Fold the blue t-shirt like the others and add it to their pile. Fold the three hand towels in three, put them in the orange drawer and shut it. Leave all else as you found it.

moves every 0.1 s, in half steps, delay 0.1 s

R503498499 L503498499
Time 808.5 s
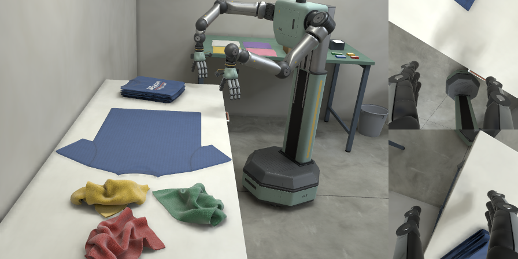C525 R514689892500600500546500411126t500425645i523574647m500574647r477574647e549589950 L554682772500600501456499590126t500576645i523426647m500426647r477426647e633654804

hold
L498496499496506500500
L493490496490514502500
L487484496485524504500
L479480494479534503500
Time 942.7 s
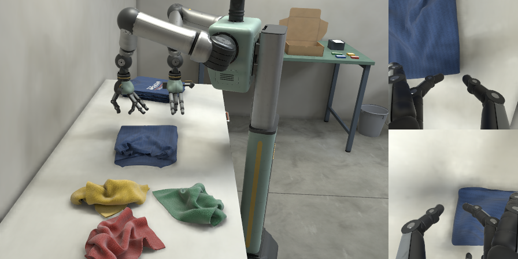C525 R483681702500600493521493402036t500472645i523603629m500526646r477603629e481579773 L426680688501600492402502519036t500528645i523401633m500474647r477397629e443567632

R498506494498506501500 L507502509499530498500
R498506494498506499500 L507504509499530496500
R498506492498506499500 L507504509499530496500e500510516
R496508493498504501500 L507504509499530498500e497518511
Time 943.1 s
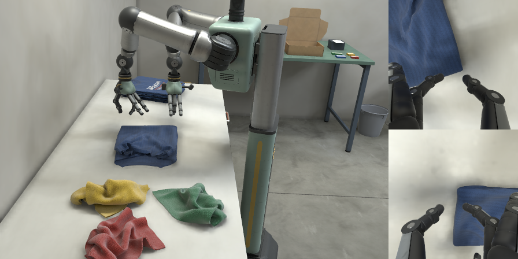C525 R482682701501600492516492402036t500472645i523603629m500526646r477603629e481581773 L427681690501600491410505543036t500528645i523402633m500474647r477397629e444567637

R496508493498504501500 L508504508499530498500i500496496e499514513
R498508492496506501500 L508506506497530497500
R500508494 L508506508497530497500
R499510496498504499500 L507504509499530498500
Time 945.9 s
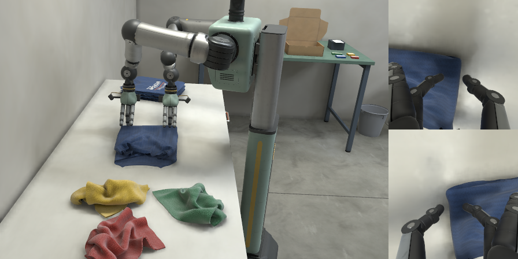C525 R479697694500599483502483401036t500472645i523603629m500526646r477603629e480595772 L429697693500598483498517598036t500528645i523401633m500474647r477397629e444580647

R507512488 L498512492
R504512491 L498512494i500496496e497522497
R503512495 L501514496e497526497
R504514499e500506500 L501514498e497526497
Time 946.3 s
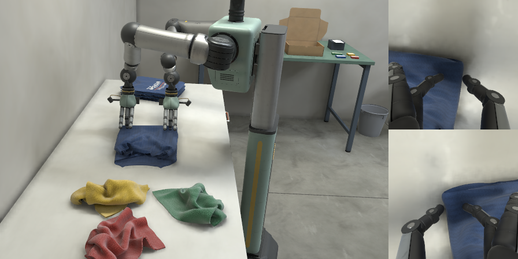C525 R480699692500599483502483401036t500472645i523603629m500526646r477603629e479597771 L429700692500598483498517598036t500528645i523402633m500474647r477397629e443583646

R502514499 L502512499e498522501
R502514499 L502514499i500496496
R502512499 L502512499
R502508499m500500501 L502508499
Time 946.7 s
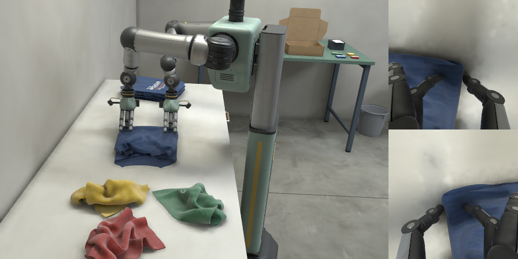C525 R480703692500599483502483401036t500472645i523603629m500526646r477603629e479599770 L429703692500598483498517598036t500528645i523402633m500474647r477397629e443587646

R502506499
Li500496496
Li500494494
hold
Rt500501500m500498500 L501500498t500497500i500495496m500502500
R503502497t500505500m500495500 Lt500494500m500506500
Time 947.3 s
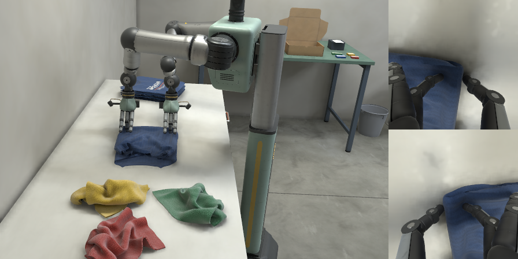C525 R480703692500599483502483401036t500473645i523603629m500526647r477603629e479599770 L429704692500598483498517598036t500528645i523401632m500474647r477397629e443588646

R503502495 L503500495
R502502493m500495500 L502500493t500494500m500506500
R503502495t500504500m500495500 L500500494t500494500m500506500
R503504495500500500500t500505500m500495500 L501502496t500494500m500506500
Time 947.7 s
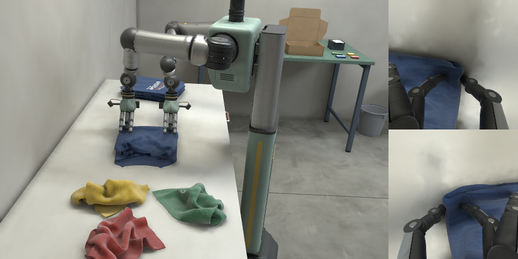C525 R480703691500599483502483401027t500477645i523603629m500522647r477603629e479600769 L429704691500598483498517598025t500521645i523397629m500479647r477397629e443588645

Rm500495500 L501502496t500494500m500506500
R503504495t500505500m500495500 L501502496t500494499m500507499
Rt500505500m500495500 L500502494t500493499m500508499
R503504495t500505500m500501500 L502504493t500493499m500503499
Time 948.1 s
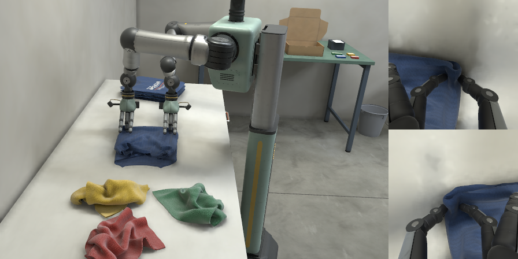C525 R480703690500598482502482402021t500481645i523603629m500519646r477603629e479600769 L429704690500598483498517598018t500517645i523397629m500481648r477397629e443588645

R503504495t500505500m500501500 L502504493
R503506495t500506500 L500504494t500495500
R503506495t500506500 L500504494t500495500
Rt500506500m500501501 Lt500495500m500501500
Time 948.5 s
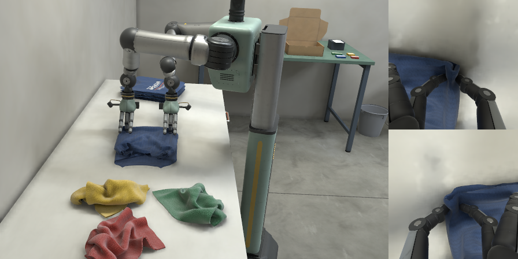C525 R480703690500598483502483402017t500485645i523603629m500519646r477603629e478600768 L429704690500598483498517598012t500512645i523397629m500482647r477397629e442588644

Rt500506500 Lt500494500
R501504498t500506500 Lt500494500
Rt500507499 Lt500493500
Rt500507499 Lt500489495i500501501m500516494r500501501
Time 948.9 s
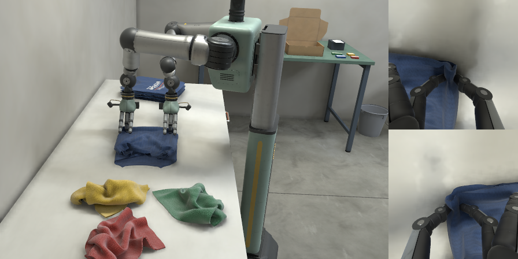C525 R480703690500598483502483402014t500489646i523603629m500520646r477603629e478600768 L429704690500598483498517598010t500508646i523397629m500481647r477397629e442588644

Rt500507499 Lt500480488i500504504m500532485r500504504
Rt500507497m500492498r500499501 Lt500473482i500507506m500543475r500507506
Rt500516491i500497503m500476491r500495504 Lt500475483i500507506m500540476r500508506
Rt500524485i500494505m500463482r500494505 Li500506505m500539477r500507505
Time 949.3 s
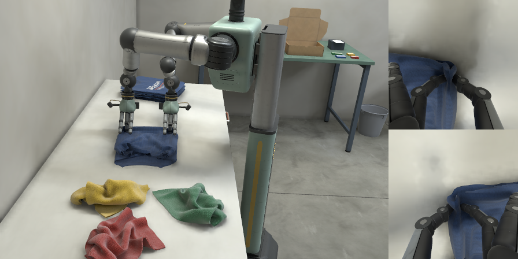C525 R479703690500598482502482402008t500494645i523602630m500520646r477602630e478600768 L429704689500598483498517598004t500505645i523403634m500484646r477403634e442588644

Rt500525484i500492506m500461479r500494505 Lt500476484i500507505r500506505
Rt500522486i500493505r500494505 Li500506504r500507504
Ri500494505m500464480r500494505 Li500505503r500507504
Ri500493504r500493505 Li500505503r500507504
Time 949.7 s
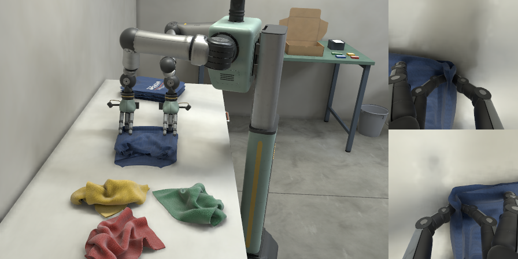C525 R479703689500598482502482402004t500496643i523594636m500517645r477596635e478600768 L429704689500598483498517598004t500505644i523410639m500484646r477410639e442588644

Ri500493504r500493505 Li500506503r500507504
Ri500496503 Li500506503r500507504
Rr500495503 Li500505503r500506503
Rr500497502 Li500505503
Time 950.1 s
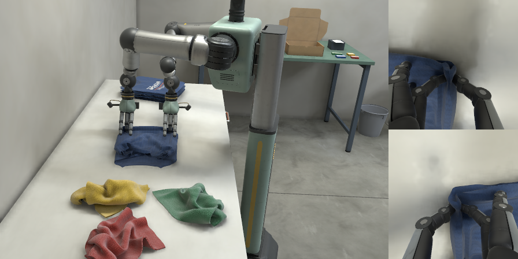C525 R479703689500598482502482402004t500496643i523587642m500517645r477588641e478600768 L429704689500598483498517598004t500505644i523417643m500484646r477419644e442588644

Li500505502r500503501
Rr500498501 Li500502501
Rr500499500 Li500501500
Li500502501
Rr500499501 Li500502501
Rr500496502
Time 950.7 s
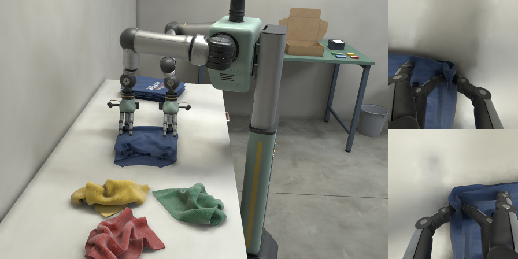C525 R479703689500598482502482402004t500496643i523589640m500517645r477585642e478600768 L429704689500598483498517598004t500505644i523421645m500484646r477422645e442588644

Rr500497501
Rr500501499
Rr500499500
Rr500497501
R502502501r500497502 L501500498
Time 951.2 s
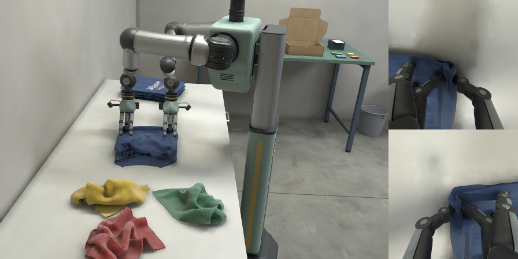C525 R479703689500598482502482402004t500496643i523589640m500517645r477583643e478600768 L429704689500598483498517598004t500505644i523422645m500484646r477422645e442588644

R504496499r500497501 L501494496
R503488497r500497501 L502486493502500499500
R502478493502500499500r500499500 L502476491
R504466491504500499500r500499500 L502466491
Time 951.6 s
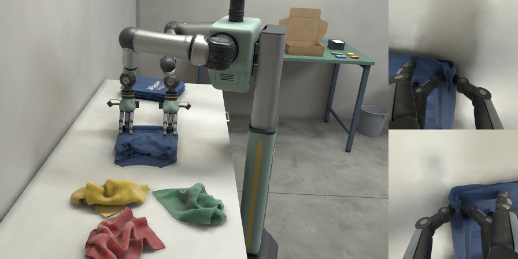C525 R479701689500599483502483401003t500496643i523589640m500517645r477578645e478599767 L429702688501599483498517599003t500505644i523422645m500484646r477422645e442585642

R503458489 L503458489502500501500
R503452489502500501500 L503452489504500501500
R503448487504500501500e491460482 L501448487
R503448487e492456479 L501446487504500499500e501482489
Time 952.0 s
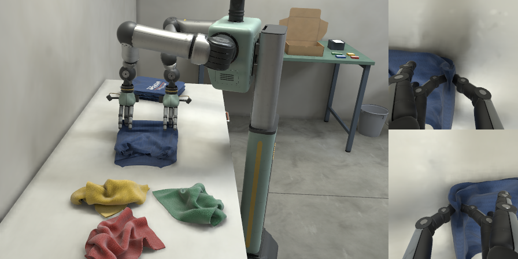C525 R480693687500599485502485401003t500496643i523589640m500517645r477578645e477594765 L429693686500599485498515599003t500505644i523422645m500484646r477422645e441580637

R500446485504500499500 L501446487e502462468
R503446487504500501500 L503446487506500500500
R503444487504500501500 L503444489
R504446486504500499500 L503446489504500499500
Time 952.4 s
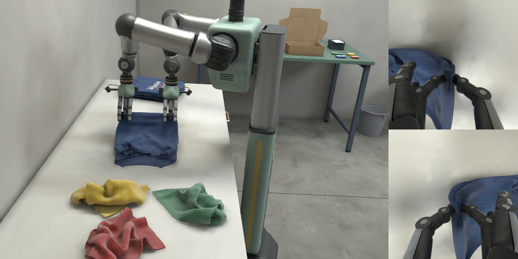C525 R480681684500599488502488401003t500496643i523589640m500517645r477578645e475584761 L429682684500599488498512599003t500505644i523422645m500484646r477422645e441572631

R503446489504500499500 L503446489504500499500
R501446489506500500500e501452481 L501446489504500501500
R501446489e506438478 L501446489504500501500
R503446489504500501500e510434483 L503446489504500499500
